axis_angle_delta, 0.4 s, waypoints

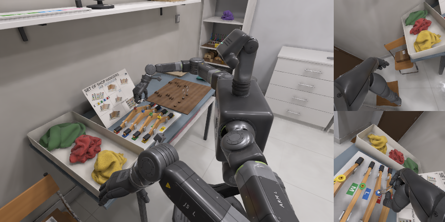R 530 -318 173, 0 -1 -100, 54 84 -1, 11, tips 18 29 106, 18 65 108, 7 44 74, -10 40 66, -21 39 60. L 355 381 294, 0 0 -100, -100 0 0, 96, tips 15 12 123, 21 -106 124, 4 -106 125, -13 -107 122, -28 -104 102. Base. Camera 186 653 806, 15 -81 -57, -98 -18 0

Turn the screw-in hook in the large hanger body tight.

right position: -0.1 -0.1 0.0; rotation: 0.01 -0.02 -1.00 37.8; gripper: 1.0; thumb: 0.0 0.1 0.0; index: -0.1 -0.1 0.0; middle: 0.0 0.0 0.0; ring: 0.0 0.0 -0.1; little: 0.0 0.0 0.0
left position: 0.0 0.0 -0.1; rotation: -0.56 0.82 0.11 0.1
base: 0.0 0.0 0.0
